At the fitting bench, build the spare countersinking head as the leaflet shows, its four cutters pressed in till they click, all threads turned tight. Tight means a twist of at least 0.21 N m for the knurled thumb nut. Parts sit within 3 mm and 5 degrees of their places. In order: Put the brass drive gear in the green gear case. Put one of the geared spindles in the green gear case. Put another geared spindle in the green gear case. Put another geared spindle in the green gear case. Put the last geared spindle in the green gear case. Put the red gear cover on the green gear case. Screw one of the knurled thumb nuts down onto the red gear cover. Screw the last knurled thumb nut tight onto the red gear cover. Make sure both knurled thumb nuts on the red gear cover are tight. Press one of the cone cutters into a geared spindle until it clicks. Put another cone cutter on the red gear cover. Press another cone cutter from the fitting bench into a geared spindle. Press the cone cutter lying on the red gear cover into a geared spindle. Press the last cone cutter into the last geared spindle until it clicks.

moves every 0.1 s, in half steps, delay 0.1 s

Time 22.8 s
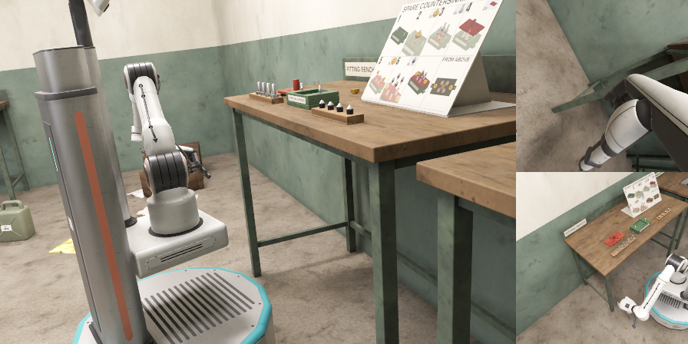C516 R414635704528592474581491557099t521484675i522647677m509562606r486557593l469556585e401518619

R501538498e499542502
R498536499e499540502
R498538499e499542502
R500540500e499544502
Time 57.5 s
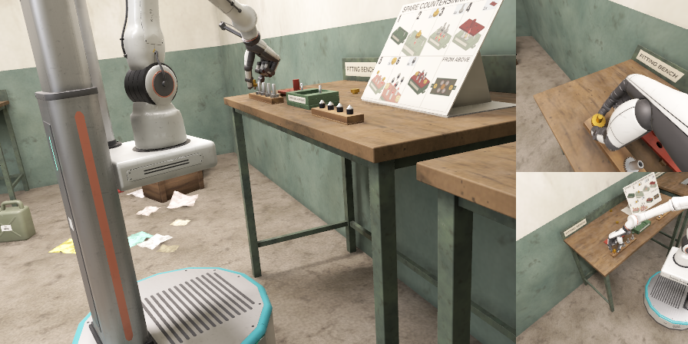C516 R494535684475594524568500573013t522543676i522590678m510564589r486561580l469560572e429430574

R501506498507500508500t500516496
R501506498507500508500
R504508498506500505500
R502514497
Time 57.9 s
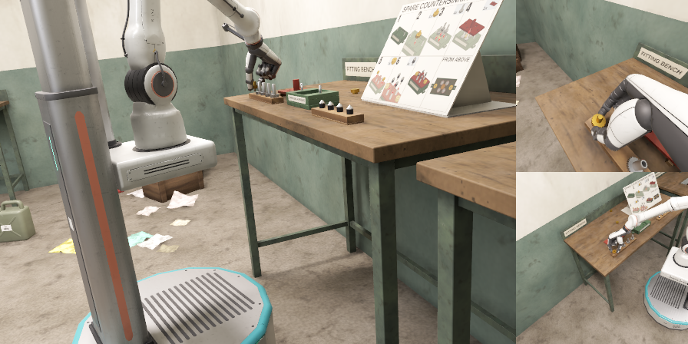C516 R495537684471591528568500573013t521543676i522590678m510564589r486561580l469560572e431430575

R500516497502500501500
R498510499
hold
hold
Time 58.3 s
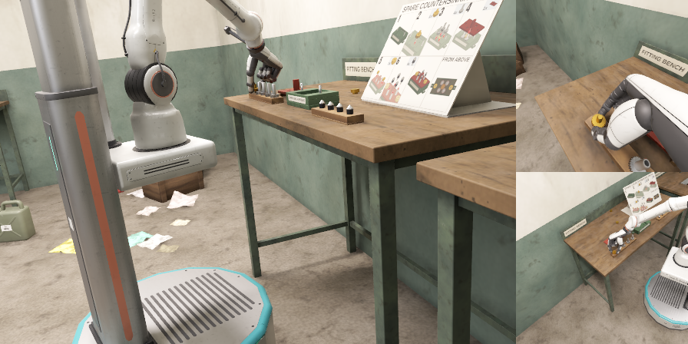C516 R495539684470591529568500573013t521543676i522590678m510564589r486561580l469560572e432430576

Rt501512497i502488497
Rt500504499i500496499
Rt500499500i500501500
Ri500501500
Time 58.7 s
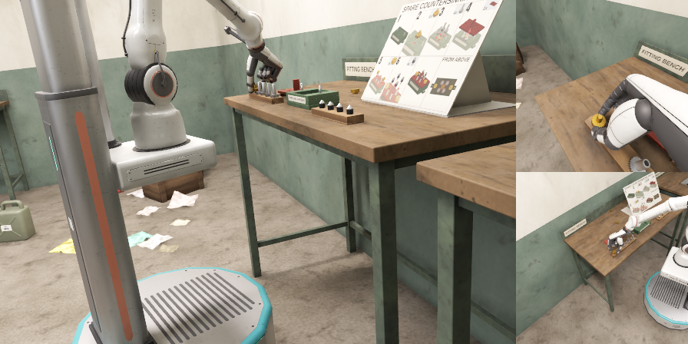C516 R495539684470591529568500573014t521542676i521591678m510564589r486561580l469560572e432430576

Rt500498500i500501500
Rt500497500i500501499
Rt500492500i500505500m500499502r500499502l500499502
Rt500488500i500508500m500500503r500500505l500500504
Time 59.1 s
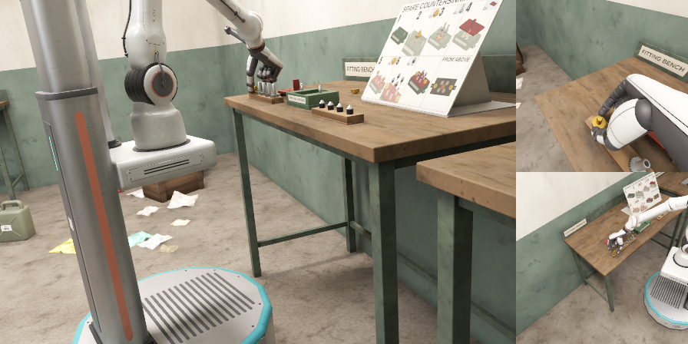C516 R495539684470591529568500573017t521540676i521594677m510563589r486561580l469559573e432430576

Rt500489501m500497510r500498505l500498505
R500498497t500496500i500504500m499497511r500497509l501497508
Rm499499510
Rt500502500m500500503r500499507l500500504
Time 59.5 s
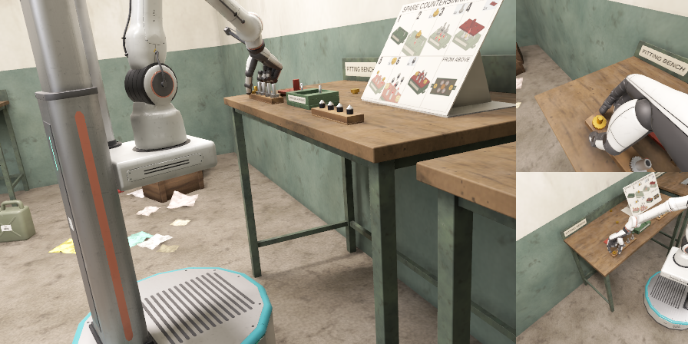C516 R495540684470591529568500573028t521531676i521601678m509560601r486557590l469556581e432430576

Rm500501503r500500503l501500502
Rm500501503r500500503l501500502
hold
Rm500501502r500500501l501499501
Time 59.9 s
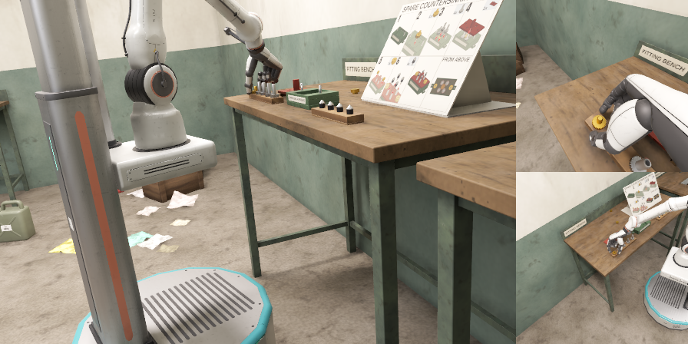C516 R495540684470591529568500573028t521532676i522601678m509561604r486557594l470556584e432430576

R500496497
R500482497
R500464500
R500450500
R498446499497500498500
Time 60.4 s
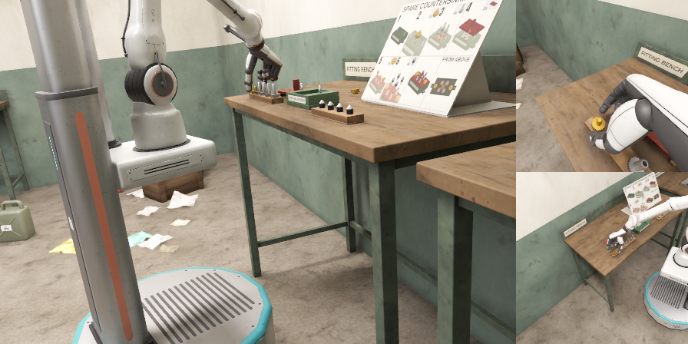C516 R495535684470591529568499573028t521532676i522601678m509562605r486557594l470555584e429430574

R496446499490500490500
R494450501481500483500
R495454504477498477500
R495458504477498477500
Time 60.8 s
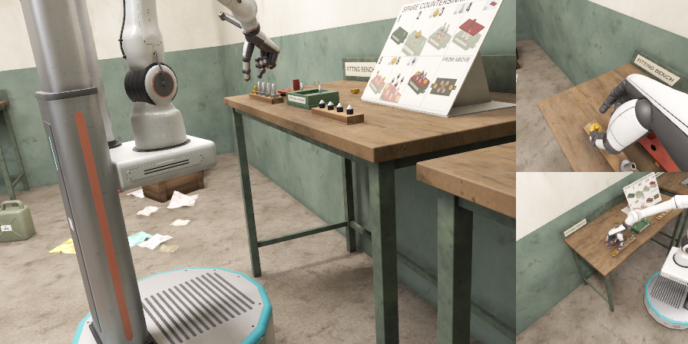C516 R495524684478595521569500573028t521532676i522601678m509562605r486557594l470555584e425429570

R495458504477500477500
R496462502477500477500
R498468503482500481500
R498476503487500487500
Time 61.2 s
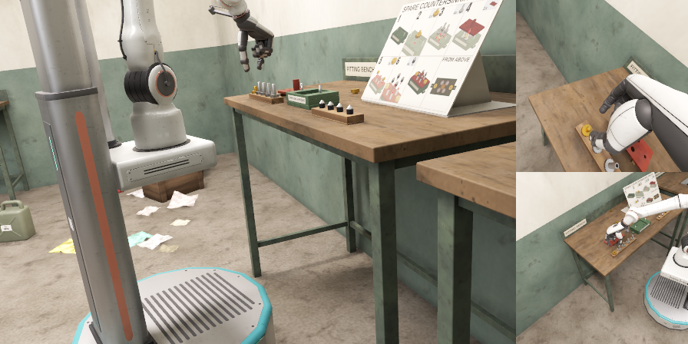C516 R495516684495600505569500573028t521532676i522601678m509562605r486557594l470555584e423429569

R497488500492500491500
hold
hold
hold
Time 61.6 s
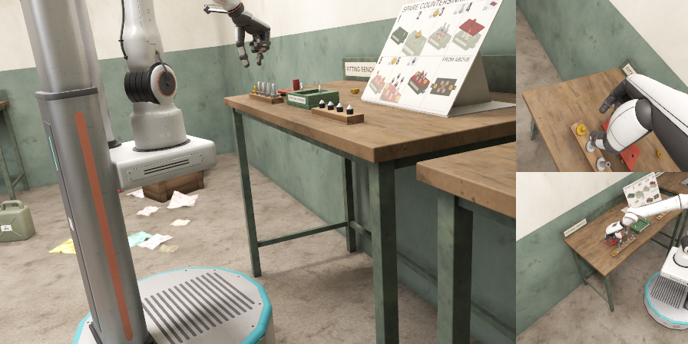C516 R495514685500600500569500573028t521532676i522601678m509562605r486557594l470555584e423429570

hold
hold
hold
R501500496
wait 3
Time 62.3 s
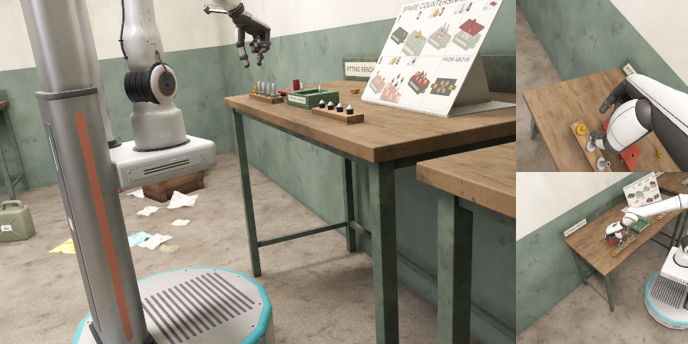C516 R495514684500600500569500573028t521532676i522601678m509562605r486557594l470555584e423429569

Rt500497501i500504502m500500503
Rt500486503i501512503m499501520
Rt500470502i504531502m497525553
Rt501462499i510539498m498566565
Rt501468496i506527497m499575548
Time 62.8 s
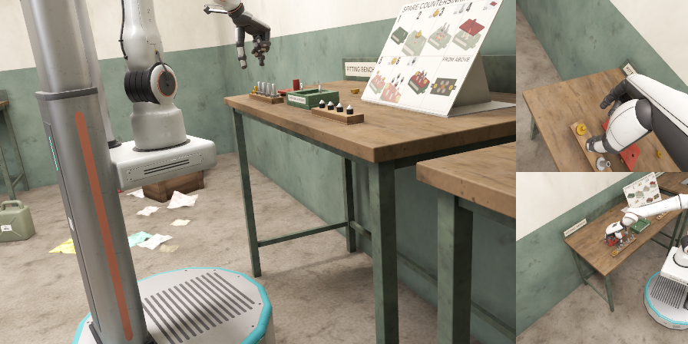C516 R495514684500600500569500573085t521503679i526633681m506587660r486557594l470555584e423429569

Rt500481496i508516496m503558518
Rm503530502
Rm502513499
Ri501501500
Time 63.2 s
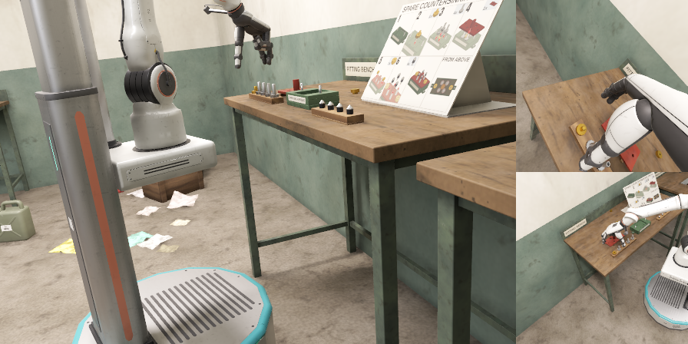C516 R495514684500600500569500573136t521485675i534648677m509648678r486557594l470555584e423429569

hold
hold
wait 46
R500502500500502500500t500507501i500495501m500498500
R498506499500504500500t500512501i500489501m500492500
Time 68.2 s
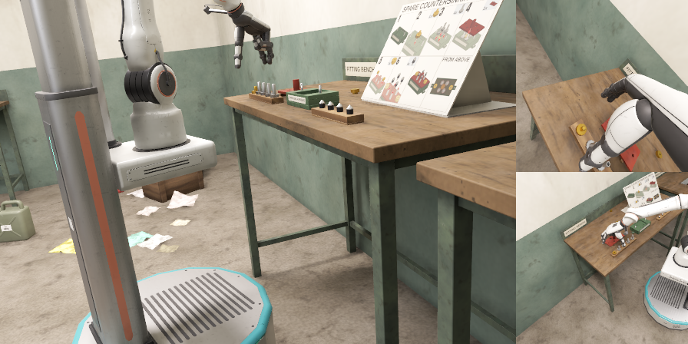C516 R495514684500600500569500572136t521484675i534648677m509649678r486557594l470555584e423429570

R500508497501504498500t500516501i500486501m500488500
R500508497501506498500t500513500i500488500m500488500
R498508499501506498500t500513500i500489500m500488500
R498508499501504498500t500514500i500489500m500488500
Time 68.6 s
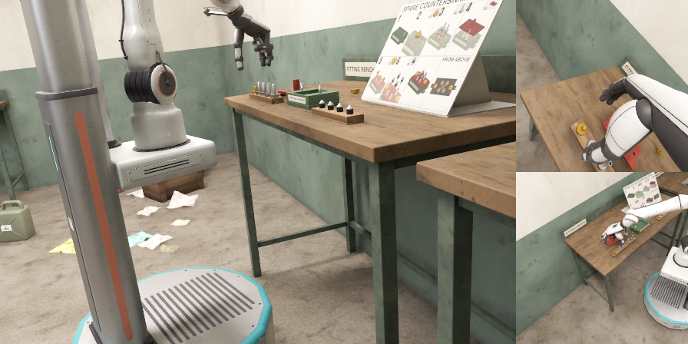C516 R495516685501600501572499570110t521503676i534632678m509636678r486557594l470555584e423429570

R500508497501504498500t500516500i500489500m500488500
R500508497501506498500t500513500i500489500m500488500
R498508496501506498500t500510500i500489500m500488500
R500508497501506498500t500509500i500488500m500488500
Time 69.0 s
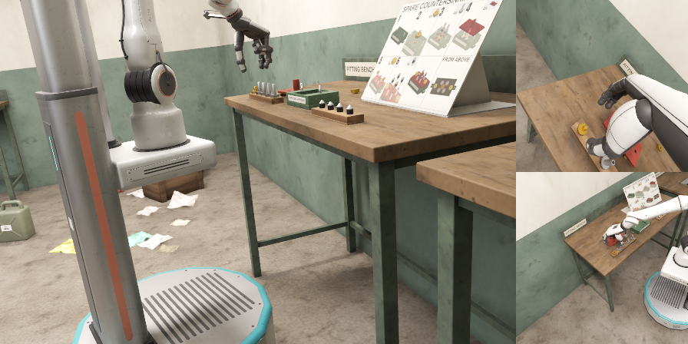C516 R494518685502600501574498567077t521520676i534617678m509620678r486557594l470555584e423429570

R500508497501506498500t500508500i500488500m500488500
R498508499500506500500t500508500i500488500m500488500
R498508499500504500500t500508500i500487500m500488500
R498508499501504498500t500509500i500487500m500488500
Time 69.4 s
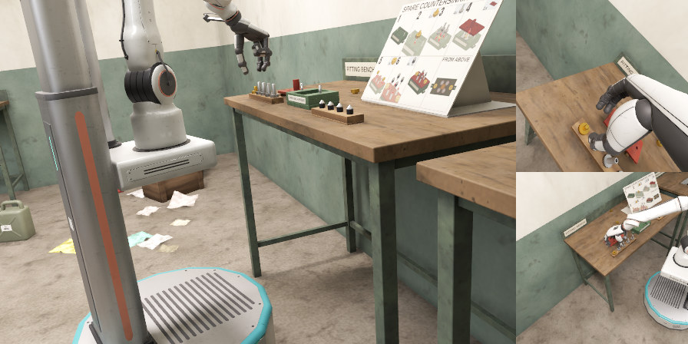C516 R494520685502600502577497563052t521530677i534602678m509605678r486557594l470555584e423429570

R500510497501506498500t500509500i500494500m500488500
R500508497501506498500t500508500i500496500m500495500
R500508497501506498500t500503500m500496500
R500508497501506498500t500499500i500498500m500499500
